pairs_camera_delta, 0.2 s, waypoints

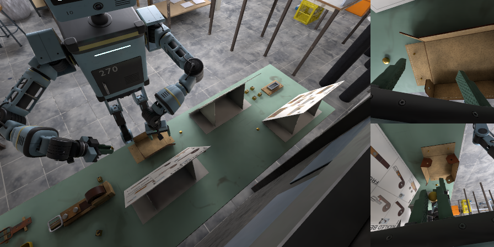R -352 121 843, 53 14 84, -61 -62 49, 17. L -143 72 1047, 9 51 85, -98 21 -2, 93. Base. Camera 1795, 3 -55 -83

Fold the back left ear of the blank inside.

R: position x=+0 y=+0 z=+0 rotation rx=+0.1 ry=+0.0 rz=+0.0 grip=-17 | L: position x=+11 y=+17 z=-8 rotation rx=+4.9 ry=+2.2 rz=+7.1 | base forward=+0 left=+0 turn_left=+0.0
